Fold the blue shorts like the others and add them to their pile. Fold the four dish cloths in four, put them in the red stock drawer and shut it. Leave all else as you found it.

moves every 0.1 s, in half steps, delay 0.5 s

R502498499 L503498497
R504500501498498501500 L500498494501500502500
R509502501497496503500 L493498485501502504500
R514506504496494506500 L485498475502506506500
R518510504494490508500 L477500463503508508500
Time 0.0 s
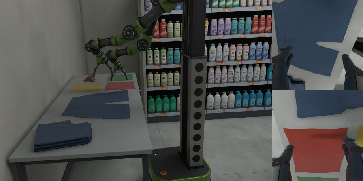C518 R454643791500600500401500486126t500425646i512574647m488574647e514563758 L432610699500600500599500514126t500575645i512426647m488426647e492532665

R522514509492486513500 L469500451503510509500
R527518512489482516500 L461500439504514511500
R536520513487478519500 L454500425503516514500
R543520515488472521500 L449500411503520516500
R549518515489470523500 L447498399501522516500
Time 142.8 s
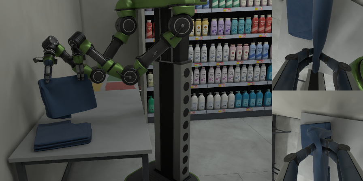C518 R369589581488596473466522592003t500490642i512511645m488511644e430597636 L413589595500600500468500595003t500509642i512489645m488489645e488585578

hold
hold
hold
hold
hold
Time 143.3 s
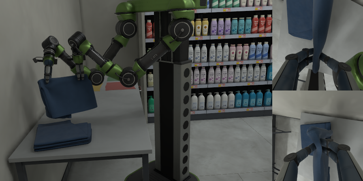C518 R369590581488596473466522592003t500490642i512511645m488511644e429599636 L413589595500600500467500595003t500510642i512489645m488489645e487587578

hold
hold
hold
hold
hold
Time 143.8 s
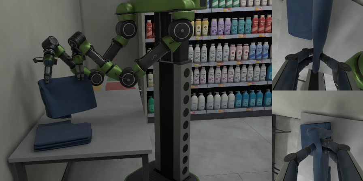C518 R369590581488596473466522592003t500490642i512511645m488511644e429599636 L413590595500600500468500595003t500510642i512489645m488490645e487587578

hold
hold
hold
hold
hold
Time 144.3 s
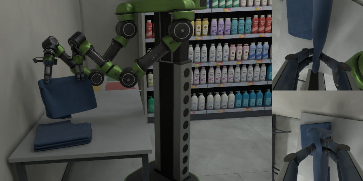C518 R369590581488596473466522592003t500490642i512511645m488511644e429599636 L413590595500600500468500595003t500510642i512489645m488490645e487587578

hold
hold
R497498503 L499498503
R489498506 L491500505
R480500511 L482502508500502500500
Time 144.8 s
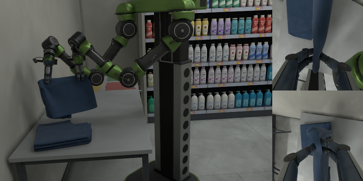C518 R369590581488596473466522592003t500490642i512511645m488511644e429599636 L413590595500600500468500595003t500510642i512489645m488490645e487587578

R471504514500502500500 L472504510
R463508515 L464506512
R456510515500504500500 L458510512501502502500
R456514515 L457514510501504502500
R458518512501504502500 L460518507
R469520508 L472522505501504502500
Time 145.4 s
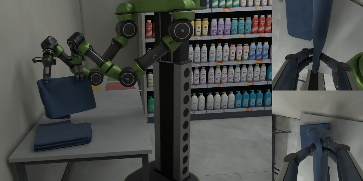C518 R366590582488596473467522592003t500490642i512511645m488511644e427598636 L410590596501600500468500595003t500510642i512489645m488490645e486586579

R482524502501502502500 L484524501503502501500
R496528493504502501500 L496528493505502503500
R504534486506502500500 L503534484507500502500
R509538476508502499500 L511540475509500503500
R512542466508500499500 L514544466509500501500
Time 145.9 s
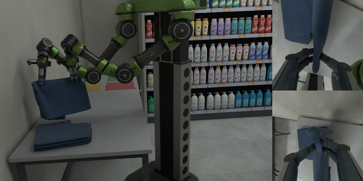C518 R357594585488596474469521593003t500490642i512511645m488511644e424596638 L401594598500600500470500595003t500510642i512489645m488490645e482581579

R515546461508500499500 L516546459509500501500
R517548456506500500500 L517548456509500501500t500479488
R518550454506500500500 L518550454509500501500
R518548452508500499500 L518550454509500503500
R516546453508500499500 L516548454509500503500
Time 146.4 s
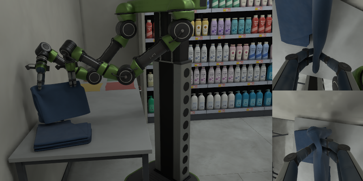C518 R357601582488597478470518594003t500490642i512511645m488511644e426598636 L401602595499600505471495596003t500510642i512489645m488490645e485585576

R516544454508500499500 L516546454509500501500
R515544457509500501500 L515544457509500501500
R516542459509500501500 L515544457509500501500
R514542460508500499500 L516542459509500503500
R516540459508500499500 L516542459509500503500
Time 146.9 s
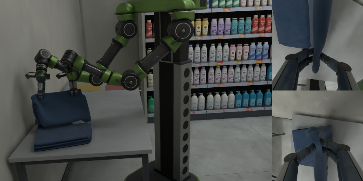C518 R359612572489598483470513595003t500490642i512511645m488511644e430599632 L404612586498599511471489595003t500510642i512489645m488490645e490591571

R516540459508500499500 L516542459511498503500
R516540459510500499500 L515542457511498501500
R515540457510502499500 L515540457511500503500
R515538457510502499500 L517540456511500501500
R515538457508500499500m500483492 L518540458511500503500
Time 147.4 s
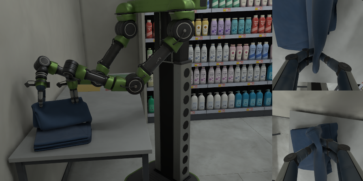C518 R362621564489599490470507595003t500491642i512511645m488511644e432599628 L406621577497598518472482594003t500510642i512489645m488490645e495595566

R516538459508500499500 L515540457511500503500
R515538457508500499500 L515540457511500503500
R515538457511500501500 L515540457509500501500
R515538457511500501500 L517540456509500501500
R515538457510500499500 L517540456511500503500
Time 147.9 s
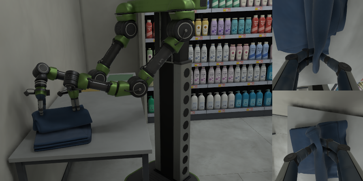C518 R365630555490599497471500596003t500491642i512511645m488511644e433597622 L409630569496597525471474592003t500510642i512490645m488490645e499597561

R515538457510500499500t500521489 L517540456511500503500
R515538457510500499500 L515538457511500503500
R514534460508500499500 L514536460509500501500
R513530464508500499500 L513532464509500501500
R511524471506500500500 L511526469507500502500
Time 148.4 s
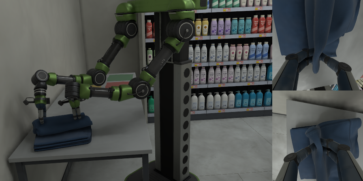C518 R367638546491600504471494596003t500491642i512511645m488511644e433594616 L412638560495594533472467590003t500510642i512490645m488490645e501598556

R511520475504500501500 L511520475507500502500
R509516482504500501500 L508516480
R508512487 L508512487504500501500
R506508492502500499500 L506508492
hold
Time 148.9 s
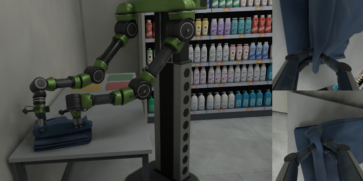C518 R370646539492599511471488595003t500491642i512511645m488511645e432588609 L414646552494592539473461588003t500510642i512490645m488490645e501596551

hold
hold
hold
hold
hold
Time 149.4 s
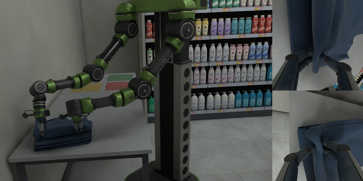C518 R371648536492599513471485595003t500491642i512511645m488511645e431585606 L415648549493590542473458586003t500510642i512490645m488490645e501595549

L501500502
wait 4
R503498497 L501498497
R504498494 L504498494
R505496490 L505496490
R506496487m500482492 L506496487
R506494485 L506496487
R506494487i500482492 L506496487
R505496490 L506496492
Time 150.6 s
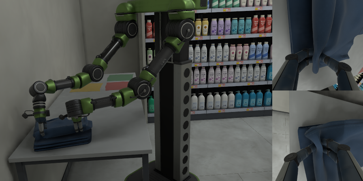C518 R371648535492599513471486595003t500491642i512511645m488511645e431585606 L415649549493591542473458586003t500510642i512490645m488490645e501595549

Ri500483492m500482492 L504496494
R504496494t500515493i500488495m500487495 L505496496496500499500t500485493i500512495m500512495
R504496494t500501500i500499499m500498499 L504496494494500500500t500499500i500501500m500500499
R506498494t500490503i500507501m500506501 L504498494491500499500t500509503i500493502m500492502
R504498494t500489503i500508502m500507502 L504498494491500499500t500511503i500491502m500491502
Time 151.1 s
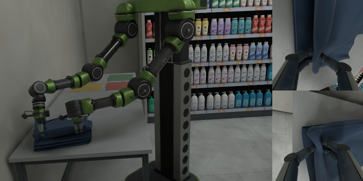C518 R371648533492599513471485595003t500491642i512511645m488512645e431583604 L416648546493591542473458586003t500510642i512490645m488490645e501595547

R504498494497500499500t500486503i500510502m500510502 L505498496489500499500t500513503i500489502m500489502
R504498494t500492501i500506501m500506501 L505498496489500499500t500508501i500493501m500494501
R505498496t500494500i500505500m500506500 L503498497489500499500t500506500i500494500m500495500
R505496496t500498500 L503498497491500497500m500497500
R505496496498500501500t500497500i500504500m500504500 L505498496491500497500t500503500i500496500m500496500
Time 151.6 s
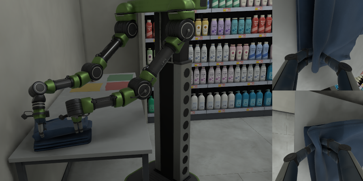C518 R372648531492599513471486595015t500484645i512516646m488516646e431582603 L416648545494592538472462588015t500516645i512485646m488484646e502595548

R504498494t500497500i500504500m500504500 L504498494491500497500t500503500i500497500m500496500
R504498494t500496500i500505500m500504500 L504498494489500499500t500504500i500496500m500495500
R504498494i500503500 L504498494489500499500
R505498496498500501500t500496500i500505500m500505500 L505498496489500499500t500504500i500496500m500496500
R505498496i500503500 L505498496489500499500t500503500i500496500m500497500
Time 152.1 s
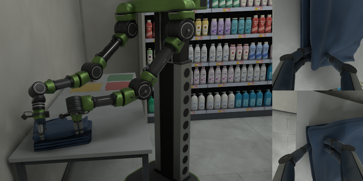C518 R372648530493599512471487595031t500475646i512524647m488524647e431581603 L417648543495595531472468591032t500526646i512476647m488476647e502596549

R505498496t500495500i500505500m500505500 L503498495489500499500t500505500i500495500m500495500
R505498496i500503500 L503498495489500499500t500503500m500497500
R505498496497500499500t500495500i500505500m500505500 L503498495491500499500t500505500i500495500m500495500
R505498496 L505498496491500499500
L504498499493500498500
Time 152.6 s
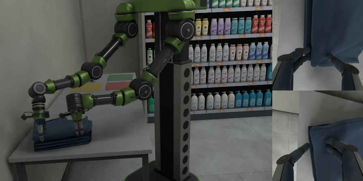C518 R373648528493599511471488595043t500470646i512530647m488530647e431581602 L417648542496597524472475593043t500531646i512471647m488471647e503597550

hold
hold
hold
R503488501t500499500i500501500 L502490499t500501500i500499500m500499500
R503478501t500498500i500502500m500502500 L502480499t500502500i500498500m500498500
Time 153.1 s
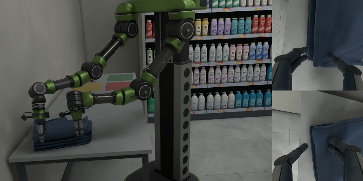C518 R373648527493599510471489595053t500464646i512535647m488535647e431580602 L417648541497598518471482594054t500536646i512465647m488465647e503598551

R503466501 L503466501
R503456503t500498500i500503500m500503500 L503456501t500502500i500498500m500498500
R504446505499500503500t500498500i500502500m500502500 L505446503499500503500m500498500
R503438509497500503500 L507438508497498505500
R504428524493500504500 L517430520494496508500
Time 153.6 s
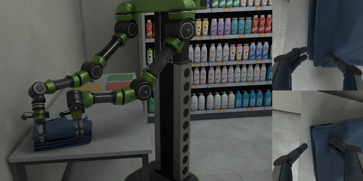C518 R373647527493599509471489595055t500463646i512535647m488536647e431580602 L417647541497598517471483594055t500537646i512464647m488464647e503597551

R504420543489500506500 L529424537492496509500
R506422568487500506500 L541422552491494511500
R506424582487500506500 L551426563491494511500
R503436590489500506500 L554434566492494513500
R498444589489498506500 L555442564491494511500
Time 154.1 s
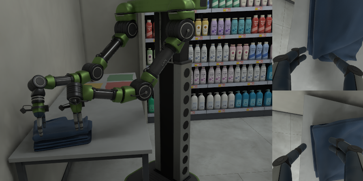C518 R373636528492599508471490595059t500461646i512538647m488538647e432584604 L418636542495599516471483594059t500539646i512463647m488462647e504599552

R494454589489498504500 L556450559491492511500
R491460587489498504500 L556454555491492509500
R489466592488500502500 L558458552491492509500
R489468594488500502500 L558462552491492509500
R488474590488500502500 L556468549492492509500
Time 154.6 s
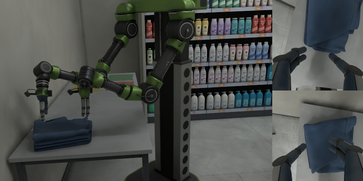C518 R373622543487599498471498596060t500461646i512538647m488538647e436595615 L427622553485599509468487594059t500539646i512463647m488462647e513607560

R490480583490500501500 L553474544494492508500
R491486573492500501500 L546480535494494506500
R491490562494500500500 L539486529495494504500
R493494549496498499500 L533490523495496504500
R498498537496498499500 L525494517
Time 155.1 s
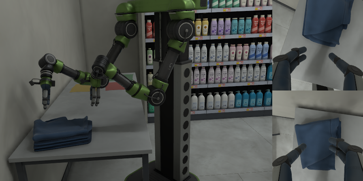C518 R370614562485598489470506595060t500461646i512538647m488538647e437602627 L438613564478598501463491593059t500539646i512463647m488462647e523613567

R499498523 L516496509499498503500
R502498512
hold
hold
hold
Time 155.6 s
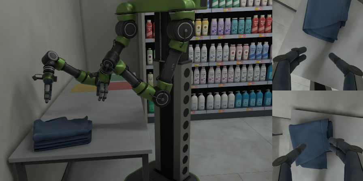C518 R368613574485598484470511595060t500461646i512538647m488538647e437604634 L445610570475597496460493591059t500539646i512463647m488462647e529615571

R502494499 L504494501
R502484499e499484498 L504484501e497486499
R502468499e499468498 L503468501e497468499
R504450501e499452498 L502450499e496452499
R504434501e497444497 L503436501e491444497
R504432501e495442497 L504434501e491442497
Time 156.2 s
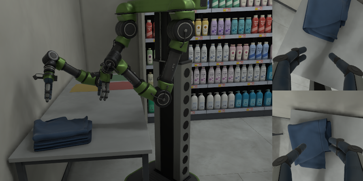C518 R368613575485597483470512595060t500461646i512538647m488538647e437605635 L446610570474597496460493591059t500539646i512463647m488462647e530616571

R502436499e497442497 L504438501e493444498
R502444499e499444498 L504446499e497444499
R502444499e499444498 L502446499e497444499
R503444501e499444498 L502446499e497444499
R503444501e499444498 L503446501e500444500
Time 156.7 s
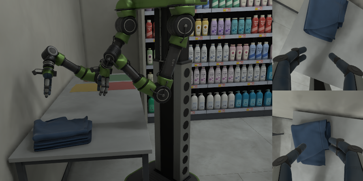C518 R368603575485597483470512595060t500461646i512538647m488538647e437596635 L446600571474596496460493591059t500539646i512463647m488462647e529607571

R503444501e499444498 L504444501e500444500
R504448501e502446499 L504450501e502446499
R504460499e504452501 L504460501e507450502
hold
L502490499
